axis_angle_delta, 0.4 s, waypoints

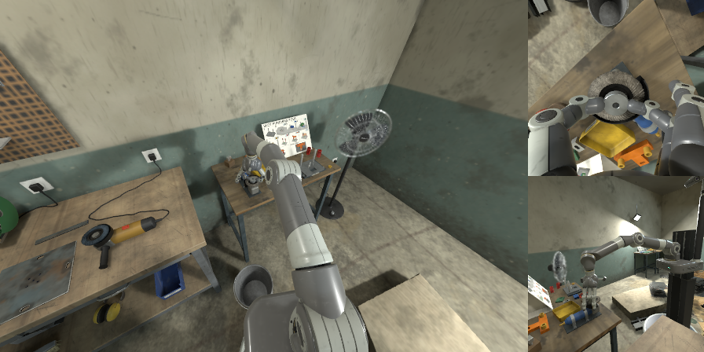R 814 96 118, 0 0 -100, 35 94 0, 33, tips 0 -29 158, 30 95 176, 0 27 160, -30 96 176. Base. Head -8 43. Camera 23 144 876, 73 -11 -68, -15 -99 0

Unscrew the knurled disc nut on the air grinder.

rotation: 0.00 0.00 1.00 45.8; gripper: 1.7; thumb: 0.0 0.6 -0.2; index: 0.0 0.0 0.0; middle: 0.0 -1.0 -0.5; ring: 0.0 0.0 0.0
base: 0.1 0.0 0.0
head: 0.1 0.0
